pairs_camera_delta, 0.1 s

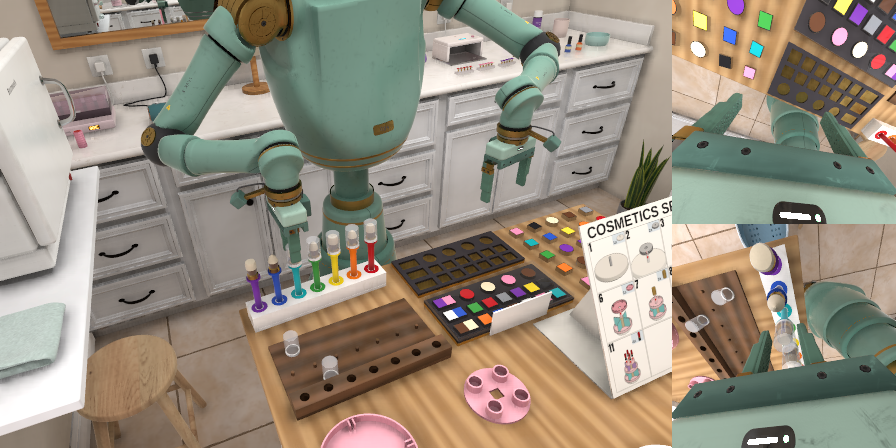R -89 53 935, 6 83 55, -40 -49 78, 36. L 383 -82 1062, 5 83 56, -83 35 -44, 110. Base. Camera 713, -6 -83 -55

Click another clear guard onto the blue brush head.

R: position x=+0 y=-2 z=+0 rotation rx=+0.0 ry=+0.0 rz=-0.1 grip=+6 | L: position x=+0 y=+0 z=+0 | base forward=+0 left=+0 turn_left=+0.0
